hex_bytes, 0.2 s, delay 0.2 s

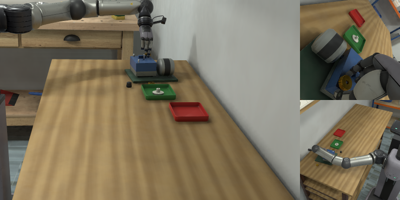R 12 461 1844, 0 100 0, 8 0 -100, 18, tips 13 18 105, 13 61 105, 6 37 62, -8 34 56. Base. Camera 549, 1 34 94, 100 -4 0

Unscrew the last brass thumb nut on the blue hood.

8048027FE7F87FD818C80800800800800800800800800800800800800800800800
